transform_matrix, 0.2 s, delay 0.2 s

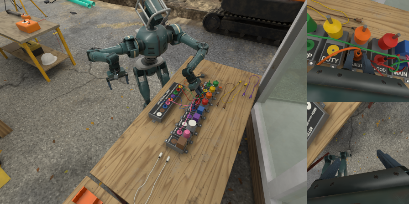R 399 -442 235, 0 0 -100, 0 -100 0, 110. L 621 112 72, 53 34 -77, 52 -86 -2, 25. Base. Camera 1283 -583 988, -62 27 -74, 45 89 -4
right matrix: 1.000 0.000 0.000 0.399 0.000 -1.000 0.000 -0.442 0.000 0.000 -1.000 0.235; gripper: 0.110
left matrix: 0.668 0.518 0.534 0.621 0.389 -0.855 0.342 0.112 0.634 -0.021 -0.773 0.072; gripper: 0.025
base: 0.000 0.000 0.000

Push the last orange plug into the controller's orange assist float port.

left matrix: 0.698 0.466 0.543 0.615 0.340 -0.884 0.322 0.109 0.630 -0.040 -0.776 0.092
